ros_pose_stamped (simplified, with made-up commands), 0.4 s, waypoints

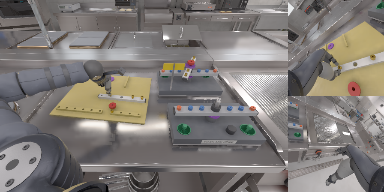R 458 -328 350, 0 0 -100, 100 0 0, 96, tips 15 -12 123, 21 106 124, 4 106 125, -13 107 122, -28 104 102. L 426 571 57, 5 3 -100, -68 -73 -5, 6, tips 15 -31 124, 16 -61 126, 7 -45 63, -10 -43 56, -22 -42 51. Base. Head 41 39. Camera 115 57 499, 58 51 -64, 66 -75 0
right_pose: {position: {x: 0.4583, y: -0.3282, z: 0.3504}, orientation: {x: -0.707, y: -0.707, z: 0.000, w: 0.000}}
right_gripper: {position: 0.0960}
right_thumb: {thumb_x: 0.0149, thumb_y: -0.0120, thumb_z: 0.1231}
right_index: {index_x: 0.0211, index_y: 0.1056, index_z: 0.1242}
right_middle: {middle_x: 0.0039, middle_y: 0.1063, middle_z: 0.1253}
right_ring: {ring_x: -0.0126, ring_y: 0.1067, ring_z: 0.1216}
right_little: {little_x: -0.0281, little_y: 0.1044, little_z: 0.1022}
left_pose: {position: {x: 0.4265, y: 0.5709, z: 0.0568}, orientation: {x: -0.930, y: 0.367, z: -0.016, w: 0.022}}
left_gripper: {position: 0.0065}
left_thumb: {thumb_x: 0.0153, thumb_y: -0.0313, thumb_z: 0.1242}
left_index: {index_x: 0.0164, index_y: -0.0606, index_z: 0.1258}
left_middle: {middle_x: 0.0068, middle_y: -0.0449, middle_z: 0.0625}
left_ring: {ring_x: -0.0100, ring_y: -0.0429, ring_z: 0.0557}
left_little: {little_x: -0.0218, little_y: -0.0417, little_z: 0.0512}
base: {forward: 0.0000, left: 0.0000, turn_left: 0.000}
head: {pan: 0.723, tilt: 0.689}

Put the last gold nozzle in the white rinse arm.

right_pose: {position: {x: 0.4572, y: -0.3283, z: 0.3503}, orientation: {x: -0.707, y: -0.707, z: 0.000, w: 0.000}}
left_pose: {position: {x: 0.4106, y: 0.5435, z: 0.0668}, orientation: {x: -0.870, y: 0.492, z: -0.015, w: 0.013}}
left_gripper: {position: 0.0165}
left_thumb: {thumb_x: 0.0155, thumb_y: -0.0245, thumb_z: 0.1242}
left_index: {index_x: 0.0156, index_y: -0.0694, index_z: 0.1258}
left_middle: {middle_x: 0.0058, middle_y: -0.0435, middle_z: 0.0716}
left_ring: {ring_x: -0.0100, ring_y: -0.0402, ring_z: 0.0636}
left_little: {little_x: -0.0216, little_y: -0.0392, little_z: 0.0566}
base: {forward: 0.0000, left: 0.0000, turn_left: -0.001}
